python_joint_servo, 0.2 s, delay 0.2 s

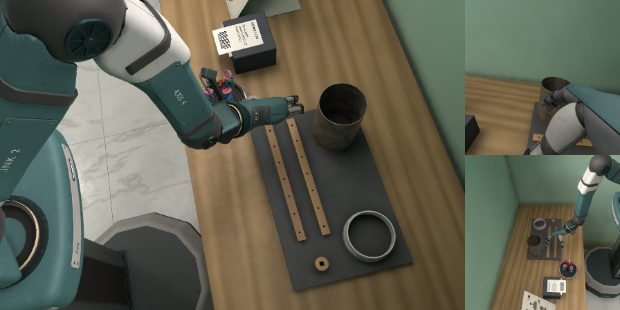R joints -21 46 129 -44 49, 524 219 155, 16 55 -82, 96 -27 1, 94, tips 15 -8 124, 23 101 125, 7 101 125. Torso joints 791. Base. Camera 418 -187 945, 1 36 -93, 97 -22 -8
arm.servo_j([-0.371, 0.794, 2.245, -0.764, 0.857])
arm.gripper.move(0.094)
arm.move_thumb(0.015, -0.008, 0.124)
arm.move_index(0.023, 0.101, 0.125)
arm.move_middle(0.007, 0.101, 0.125)
torso.move(0.791)
base.move(0.000, 0.000, 0.000)

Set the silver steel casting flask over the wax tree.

arm.servo_j([-0.295, 0.944, 2.273, -1.145, 1.037])
arm.move_middle(0.006, 0.101, 0.125)
base.move(0.000, 0.000, 0.001)
